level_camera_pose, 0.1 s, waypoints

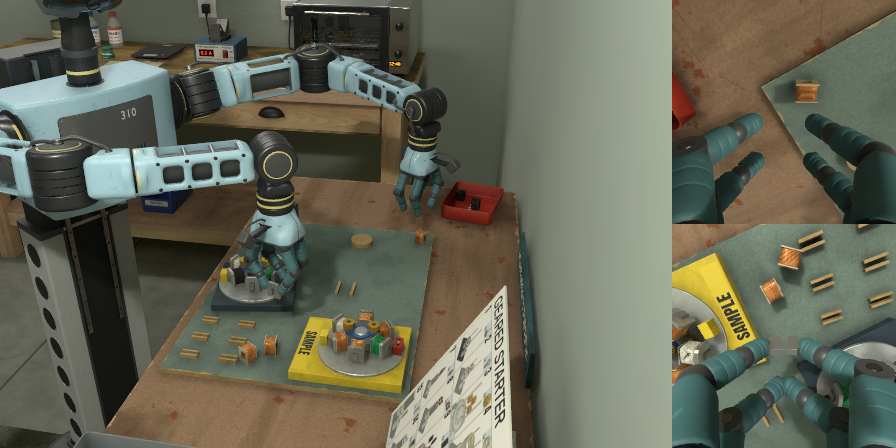R -100 613 976, 0 100 0, -85 0 52, 18, tips 19 -17 130, 19 17 130, -19 5 130, -19 -4 131. L 170 645 1333, -2 100 5, -66 2 -75, 32, tips 18 24 131, 19 -24 131, -19 -25 131, -19 25 131. Base. Camera 733, 0 46 89, 100 1 0
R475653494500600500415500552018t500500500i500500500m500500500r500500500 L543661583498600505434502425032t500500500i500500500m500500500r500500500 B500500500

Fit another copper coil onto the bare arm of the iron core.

R475653494500600500414500551003t500527487i500457467m500462466r500540463 L540664579496600503433500426032m500501500r500499500
